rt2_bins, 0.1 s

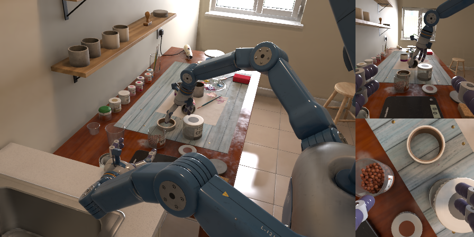R 616 -564 132, 24 -16 -96, -48 -88 2, 107, tips 0 -63 145, 12 61 147, -12 61 147. L 631 -168 230, 0 -100 0, -100 0 0, 97, tips 0 58 146, 12 -56 147, -12 -56 147. Camera 293 522 832, 24 -81 -53, -95 -32 5

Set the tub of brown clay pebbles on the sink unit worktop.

0 136 138 128 122 117 124 39 128 128 128 128 128 128 128 128 128 128 128 128 128 128 128 58 128 128 128 128 128 128 128 128 128
